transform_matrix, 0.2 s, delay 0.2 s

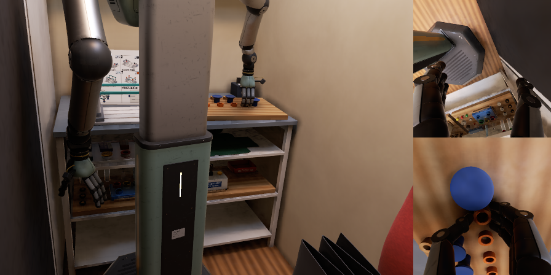R 427 -660 847, -1 -1 -100, -94 34 0, 30, tips 0 -24 145, 23 21 146, 0 24 147, -23 20 147. L 75 251 671, 0 2 -100, 66 75 2, 126, tips 0 76 145, 23 -74 147, 0 -74 147, -23 -74 147. Base. Camera -1014 407 1301, 81 -47 -35, -48 -87 6
right matrix: -0.337 -0.941 -0.006 0.427 -0.941 0.337 -0.011 -0.660 0.013 0.002 -1.000 0.847; gripper: 0.030; thumb: 0.000 -0.024 0.145; index: 0.023 0.021 0.146; middle: 0.000 0.024 0.147; ring: -0.023 0.020 0.147
left matrix: -0.748 0.664 -0.003 0.075 0.664 0.748 0.024 0.251 0.018 0.015 -1.000 0.671; gripper: 0.126; thumb: 0.000 0.076 0.145; index: 0.023 -0.074 0.147; middle: 0.000 -0.074 0.147; ring: -0.023 -0.074 0.147
base: 0.000 0.000 0.000

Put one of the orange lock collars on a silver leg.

right matrix: -0.337 -0.941 -0.006 0.427 -0.941 0.337 -0.011 -0.660 0.013 0.002 -1.000 0.851; gripper: 0.014; thumb: 0.000 -0.004 0.137; index: 0.023 0.014 0.143; middle: 0.000 0.012 0.143; ring: -0.023 0.013 0.143
left matrix: -0.748 0.664 -0.003 0.075 0.664 0.748 0.022 0.251 0.017 0.015 -1.000 0.671
